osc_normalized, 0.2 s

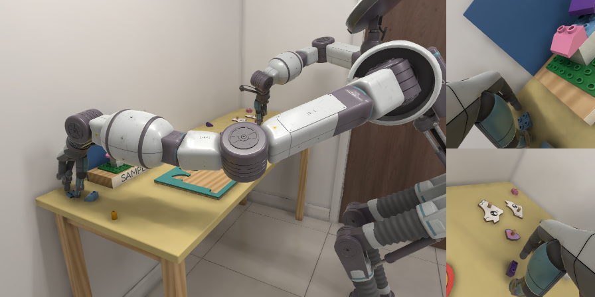R 685 -262 53, -1 1 -100, 22 -98 -1, 29, tips 22 24 154, 22 92 155, 9 55 93. L 930 689 23, 4 20 -98, -99 16 -1, 28, tips 21 -24 153, 22 -92 154, 8 -54 92. Base. Camera 91 1189 461, 46 -82 -34, -87 -49 -1

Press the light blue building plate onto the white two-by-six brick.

[0.000, 0.000, 0.000, 0.000, 0.000, 0.000, 0.52, 0.000, 0.000, 0.000, 0.000, 0.000, 0.000, 0.000, 0.000, 0.000, 0.000, 0.000, 0.039, 0.000, 0.000, 0.000, 0.52, 0.000, 0.000, 0.000, 0.000, 0.000, 0.000, 0.000, 0.000, 0.000, 0.000, 0.000, 0.000]
